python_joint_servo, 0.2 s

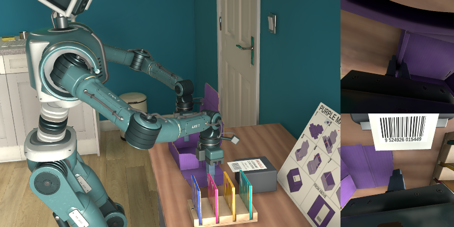R joints 54 45 -73 90 66 -81 32, 469 -247 797, 0 1 -100, 19 -98 -1, 0. L joints 67 31 -91 91 70 -78 65, 453 120 803, -1 0 -100, 5 -100 0, 9. Torso joints 417. Base. Camera 152 -1653 1520, 13 94 -32, 99 -15 -5
right.servo_j([0.948, 0.785, -1.276, 1.564, 1.147, -1.409, 0.561])
right.gripper.move(0.000)
left.servo_j([1.161, 0.537, -1.585, 1.581, 1.221, -1.359, 1.133])
left.gripper.move(0.009)
torso.move(0.417)
base.move(0.000, 0.000, 0.000)

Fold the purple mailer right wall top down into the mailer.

right.servo_j([0.923, 0.773, -1.262, 1.510, 1.131, -1.386, 0.646])
left.servo_j([1.147, 0.534, -1.594, 1.571, 1.210, -1.343, 1.130])
left.gripper.move(0.000)
